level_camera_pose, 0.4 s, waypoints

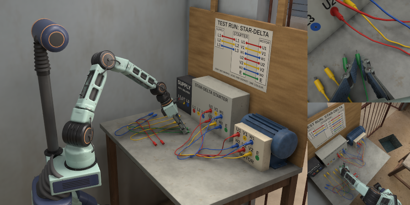R 155 925 1838, 50 86 2, 2 1 -100, 12. Base. Camera 949, 0 38 92, 100 1 0
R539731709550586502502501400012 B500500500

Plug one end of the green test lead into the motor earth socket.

R541711701550587504506501400000
